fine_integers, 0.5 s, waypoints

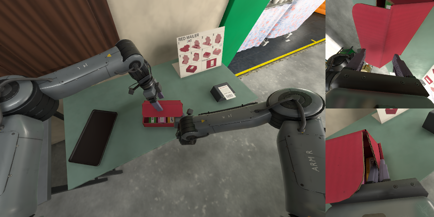R 517 -110 117, 82 0 -57, -3 -100 -3, 6. L 526 12 231, -20 -41 -89, 98 -8 -18, 77. Base. Head 0 62. Camera 224 0 732, 47 0 -88, 0 -100 0
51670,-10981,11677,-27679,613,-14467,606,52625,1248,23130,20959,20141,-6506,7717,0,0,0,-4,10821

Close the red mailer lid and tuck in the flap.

51731,-11004,11691,-27626,652,-14608,0,52004,-905,20167,19588,21043,-7637,7717,0,10,3,-7,10821
